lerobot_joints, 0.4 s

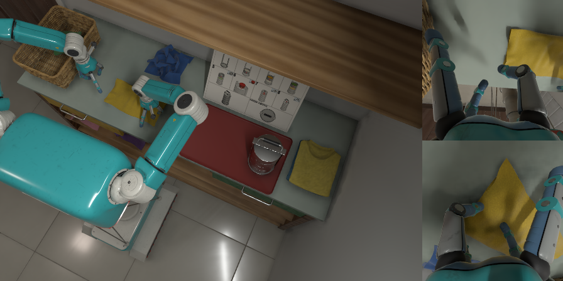R joints 98 34 -101 100 95 -62 -3, 426 -76 13, 1 0 -100, 8 100 0, 44, tips 0 -29 123, 97 0 108, 0 29 123, -90 0 114. L joints 119 57 -116 111 -66 59 23, 430 198 122, 0 0 -100, 77 -64 0, 28, tips 0 21 123, 92 0 112, 0 -21 123, -97 0 108. Torso joints 381. Base. Camera -44 -583 1330, 31 14 -94, 40 -92 0
{"right_j1.pos": 97.9, "right_j2.pos": 34.2, "right_j3.pos": -101.4, "right_j4.pos": 99.7, "right_j5.pos": 95.0, "right_j6.pos": -62.4, "right_j7.pos": -3.3, "right_grip.pos": 35, "right_thumb_x.pos": 0.0, "right_thumb_y.pos": -28.7, "right_thumb_z.pos": 122.9, "right_index_x.pos": 96.5, "right_index_y.pos": 0.0, "right_index_z.pos": 108.2, "right_middle_x.pos": 0.0, "right_middle_y.pos": 28.6, "right_middle_z.pos": 123.1, "right_ring_x.pos": -90.0, "right_ring_y.pos": 0.0, "right_ring_z.pos": 113.8, "left_j1.pos": 118.5, "left_j2.pos": 56.8, "left_j3.pos": -116.3, "left_j4.pos": 111.3, "left_j5.pos": -66.4, "left_j6.pos": 59.2, "left_j7.pos": 22.9, "left_grip.pos": 23, "left_thumb_x.pos": 0.0, "left_thumb_y.pos": 21.0, "left_thumb_z.pos": 122.9, "left_index_x.pos": 92.2, "left_index_y.pos": 0.0, "left_index_z.pos": 112.1, "left_middle_x.pos": 0.0, "left_middle_y.pos": -20.9, "left_middle_z.pos": 123.0, "left_ring_x.pos": -96.6, "left_ring_y.pos": 0.0, "left_ring_z.pos": 108.0, "t1.pos": 380.8, "forward.pos": 0.0, "left.pos": 0.0, "turn_left.pos": 0.0}

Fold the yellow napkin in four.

{"right_j1.pos": 97.8, "right_j2.pos": 34.0, "right_j3.pos": -101.5, "right_j4.pos": 99.6, "right_j5.pos": 94.9, "right_j6.pos": -62.3, "right_j7.pos": -3.3, "right_grip.pos": 29, "right_thumb_x.pos": 0.0, "right_thumb_y.pos": -25.1, "right_thumb_z.pos": 122.9, "right_index_x.pos": 96.1, "right_index_y.pos": 0.0, "right_index_z.pos": 108.0, "right_middle_x.pos": 0.0, "right_middle_y.pos": 24.2, "right_middle_z.pos": 122.9, "right_ring_x.pos": -96.0, "right_ring_y.pos": 0.0, "right_ring_z.pos": 108.8, "left_j1.pos": 118.5, "left_j2.pos": 56.8, "left_j3.pos": -116.3, "left_j4.pos": 111.2, "left_j5.pos": -66.4, "left_j6.pos": 59.2, "left_j7.pos": 22.9, "left_grip.pos": 22, "left_thumb_x.pos": 0.0, "left_thumb_y.pos": 21.4, "left_thumb_z.pos": 122.8, "left_index_x.pos": 96.1, "left_index_y.pos": 0.0, "left_index_z.pos": 108.1, "left_middle_x.pos": 0.0, "left_middle_y.pos": -20.6, "left_middle_z.pos": 123.0, "left_ring_x.pos": -96.6, "left_ring_y.pos": 0.0, "left_ring_z.pos": 107.9, "t1.pos": 380.7, "forward.pos": 0.0, "left.pos": 0.0, "turn_left.pos": 0.0}
